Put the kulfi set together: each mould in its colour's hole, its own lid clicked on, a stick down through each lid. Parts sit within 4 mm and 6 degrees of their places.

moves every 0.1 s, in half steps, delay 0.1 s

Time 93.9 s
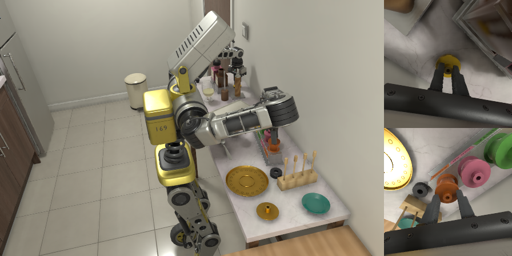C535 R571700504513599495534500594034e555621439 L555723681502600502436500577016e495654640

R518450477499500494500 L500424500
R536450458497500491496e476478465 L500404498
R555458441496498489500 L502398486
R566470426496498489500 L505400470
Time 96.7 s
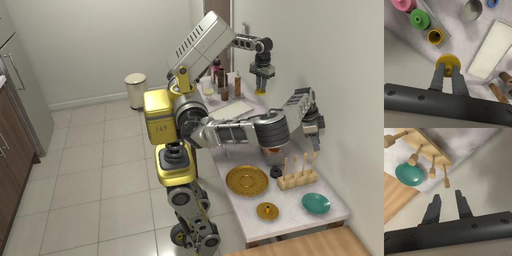C535 R602684470532594489532500595030e544621417 L567674563500600501436500577016e520626620

L507548438
L505532460
L501516480
L501504494500500500500
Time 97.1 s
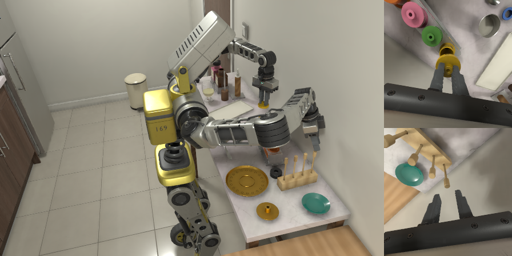C535 R602684470532594489532500595030e544621417 L568683551500600500436500576016e528629612

hold
hold
L502518500502500498500
L502540500
L502558500503500496500e506518499
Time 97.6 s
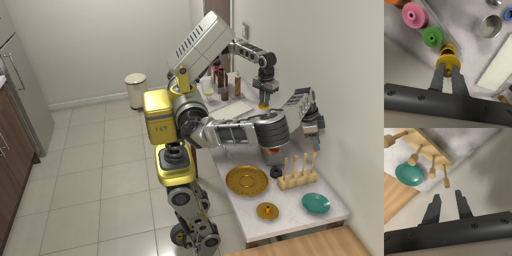C535 R602683470532594489532500595030e544621417 L568684550501600501435500576016e529629611

L502564500503500496500e506518499
L500552500
L500536500
L500524500
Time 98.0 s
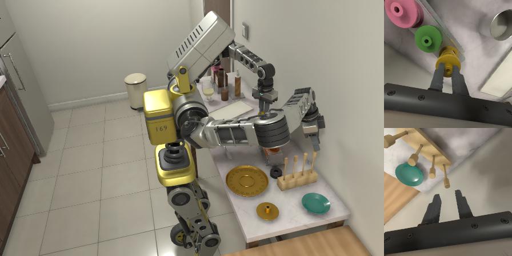C535 R602684470532594489532500595030e543622417 L569697550502600502436500576016e531634611

L500520500
L500522500
L502530502
L502536502
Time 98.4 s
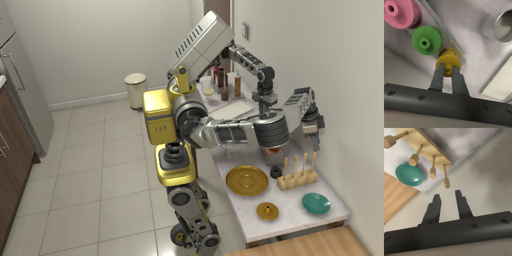C535 R601683470532594489532500595030e543621417 L568699550502600502436500576016e531635611

L502542502
R504502501500500500500 L504544503
L504540503
L504528503
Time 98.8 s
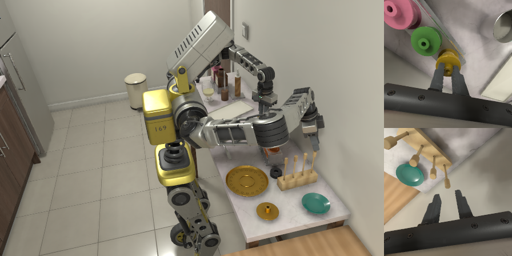C535 R601683470532594489532500595030e544622417 L568700550501600501436500577016e531636611

L504514501
L504502501
L504494501
L502492500
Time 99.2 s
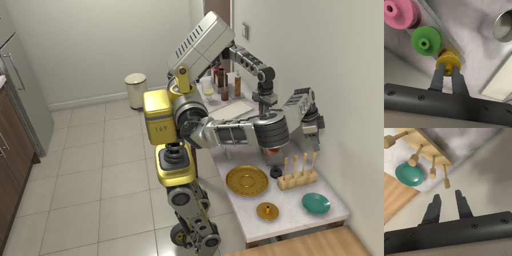C535 R602684470532594489532500595030e543622417 L568699550501600502436499576016e531636611

hold
hold
hold
L502482500
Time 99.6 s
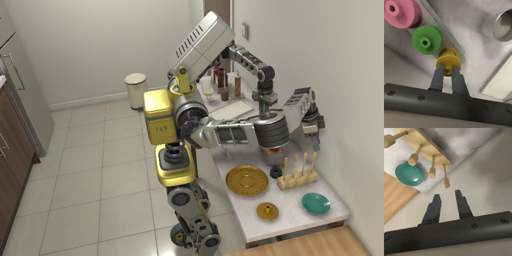C535 R602683470532594489532500595030e543622417 L569698550502600502436500576016e531635611

L500464500
L500446500498500502500
L498440500497500504500e492470499
L500446500497500504500
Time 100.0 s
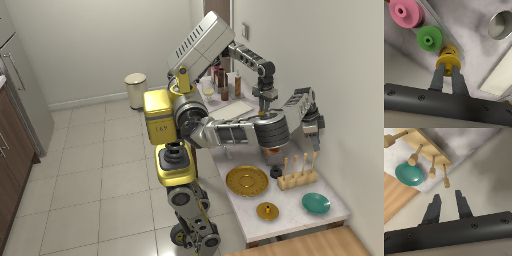C535 R602683470532594489532500595030e543622417 L569691550502600502436500576016e530632611

L500464500
L500482500
L500494500500500502500
hold
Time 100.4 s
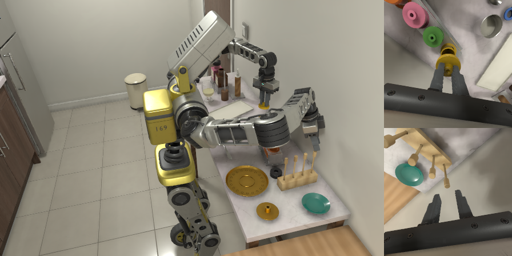C535 R602684470532594489532500595030e543621417 L569683550500600500436500576016e529628611

hold
hold
hold
L500500500503500494500
L500500500506500491500
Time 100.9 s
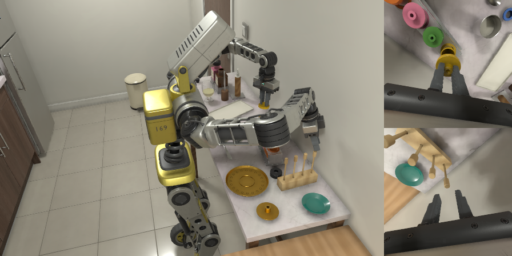C535 R602683470532594489532500595030e543621417 L569683550500600500436500576016e529628611

L500500500508500489500
L500500500508500491500
hold
hold
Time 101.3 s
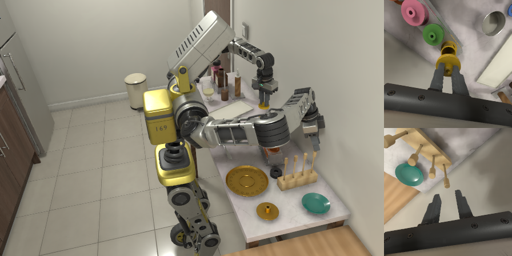C535 R602683470532594489532500595030e543621417 L569683550507600505436500576016e529627610

hold
L500520500
L500542500
L500560500
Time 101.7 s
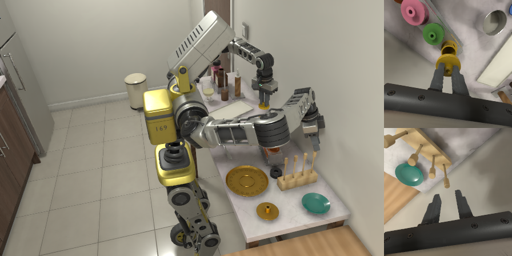C535 R602683470532594489532500595030e543621417 L569686550507600506436500577016e529629610

L500564500
L500552500e506520499
L498536500e502508500
L500522500
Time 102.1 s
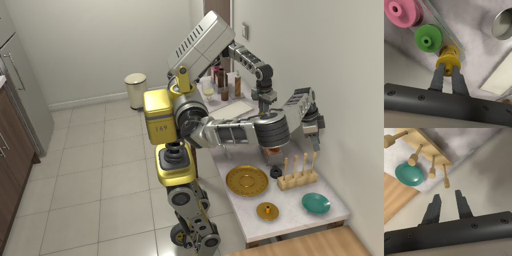C535 R602684470532594489532500595030e543621417 L569697550507600506436500576016e531633611

L500518500
L500520500
L500522500
L500532502
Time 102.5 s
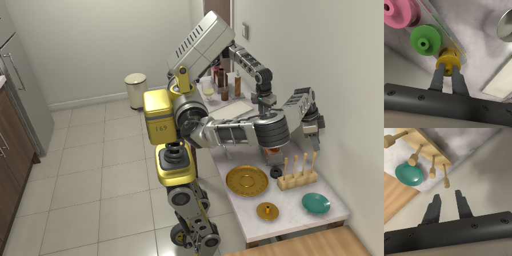C535 R602683470532594489532500595030e543621417 L569700550508600506436501576016e531634610

L500538502
L502538502
L502536502
L502524502
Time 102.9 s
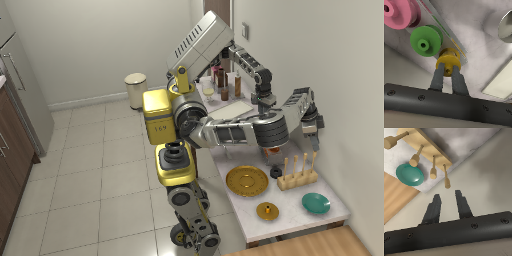C535 R601683470533594489532500595030e543621417 L569700550508600506436501577016e531634610

L500508502
L500496502
L500486502
L500484502
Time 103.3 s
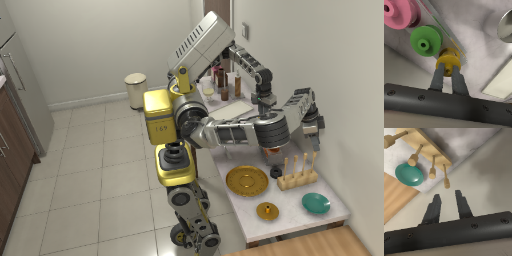C535 R602684470532594489532500595030e543622417 L569700550507600505436500577016e531634610

hold
hold
hold
R500518500
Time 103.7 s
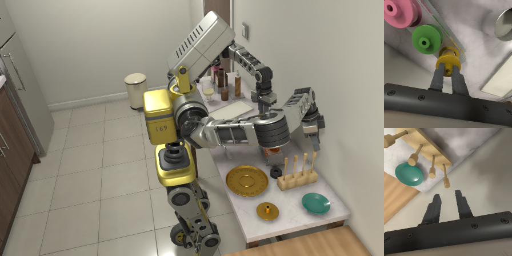C535 R602683470532594489532500595030e543621417 L569698550507600506436500577016e531634611

R498534498e504506501
R500544498
R500544500 L500502500
R500536500 L500510500
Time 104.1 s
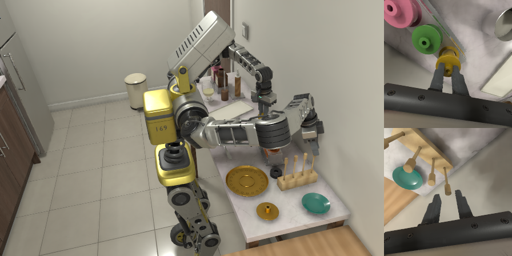C535 R602690470532594489532500595030e544623417 L569698550507600506436500577016e531634611

R500522500 L500516500
R500512500
L500504500
hold
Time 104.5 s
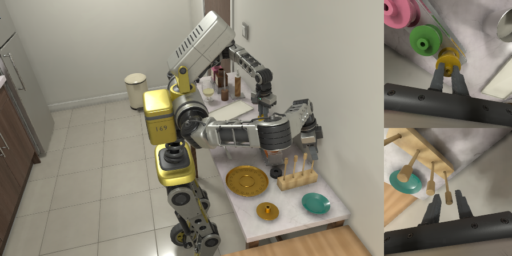C535 R602695470532594489532500595030e545625417 L569700550507600506436500577016e531635611

R500500500500500500470 L500502498500500500518
hold
L500502500
hold
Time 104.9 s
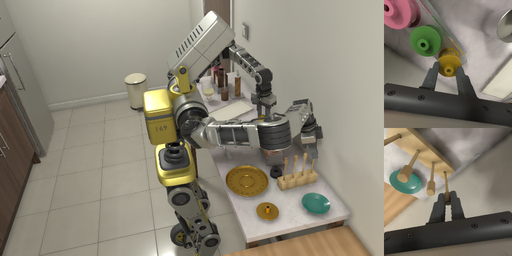C535 R602695470532594489532500595012e546625417 L569700550507600506436500577034e531635610

R500496500 L500498502
R500478500 L500482502500502500500
R500454502 L501464504500504500500
R499432504500498500500 L498454524500508500500
